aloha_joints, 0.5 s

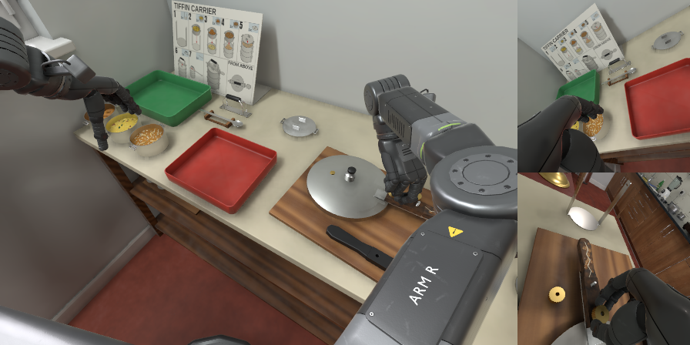R joints 114 35 -122 56 102 -114 161, 543 -404 871, 0 0 -100, -84 -54 0, 18, tips 16 30 124, 23 63 125, 6 64 124, -9 40 63, -21 39 57. L joints 117 52 -72 118 80 -98 64, 467 193 1051, 0 0 -100, -100 0 0, 96, tips 15 12 123, 21 -106 124, 4 -106 125, -13 -107 122, -28 -104 102. Torso joints 186. Base. Camera 118 -206 1368, 64 20 -75, 22 -97 -7
[2.037, 0.903, -1.263, 2.061, 1.404, -1.702, 1.115, 1.00, 0.015, 0.012, 0.123, 0.021, -0.106, 0.124, 0.004, -0.106, 0.125, -0.013, -0.107, 0.122, -0.028, -0.104, 0.102, 1.995, 0.604, -2.130, 0.977, 1.782, -1.986, 2.815, 0.19, 0.016, 0.030, 0.124, 0.023, 0.063, 0.125, 0.006, 0.064, 0.124, -0.009, 0.040, 0.063, -0.021, 0.039, 0.057, 0.186, 0.000, 0.000, 0.000]

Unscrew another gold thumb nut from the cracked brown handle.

[2.041, 0.903, -1.264, 2.060, 1.406, -1.703, 1.115, 1.00, 0.015, 0.012, 0.123, 0.021, -0.106, 0.124, 0.004, -0.106, 0.125, -0.013, -0.107, 0.122, -0.028, -0.104, 0.102, 2.179, 0.793, -2.221, 1.538, 1.398, -1.688, 2.267, 0.04, 0.016, 0.045, 0.120, 0.022, 0.057, 0.123, 0.006, 0.057, 0.122, -0.010, 0.040, 0.058, -0.021, 0.040, 0.053, 0.185, 0.000, 0.000, 0.000]
